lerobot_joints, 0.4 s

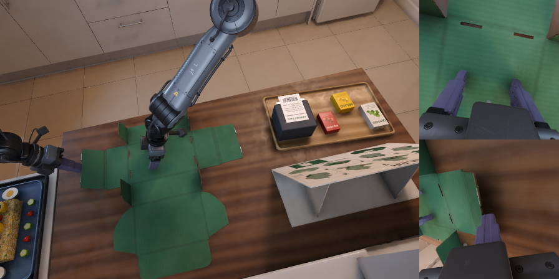R joints 41 51 -84 77 -40 8 102, 401 -266 836, 2 49 -87, 7 -87 -49, 0. L joints 52 14 -110 68 -32 -10 50, 391 -16 799, 2 -37 -93, -100 -5 0, 70. Torso joints 611. Base. Camera 806 183 1594, -49 2 -87, 16 98 -7
{"right_j1.pos": 40.8, "right_j2.pos": 50.9, "right_j3.pos": -84.4, "right_j4.pos": 76.7, "right_j5.pos": -39.7, "right_j6.pos": 7.7, "right_j7.pos": 102.0, "right_grip.pos": 0, "left_j1.pos": 52.4, "left_j2.pos": 13.7, "left_j3.pos": -109.6, "left_j4.pos": 68.3, "left_j5.pos": -31.7, "left_j6.pos": -10.3, "left_j7.pos": 49.9, "left_grip.pos": 74, "t1.pos": 611.4, "forward.pos": 0.0, "left.pos": 0.0, "turn_left.pos": 0.0}

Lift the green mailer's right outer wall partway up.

{"right_j1.pos": 38.1, "right_j2.pos": 47.7, "right_j3.pos": -82.8, "right_j4.pos": 70.6, "right_j5.pos": -37.3, "right_j6.pos": 20.7, "right_j7.pos": 98.5, "right_grip.pos": 0, "left_j1.pos": 51.4, "left_j2.pos": 12.8, "left_j3.pos": -110.0, "left_j4.pos": 66.0, "left_j5.pos": -30.4, "left_j6.pos": -9.4, "left_j7.pos": 48.9, "left_grip.pos": 74, "t1.pos": 609.8, "forward.pos": 0.1, "left.pos": 0.0, "turn_left.pos": 0.0}
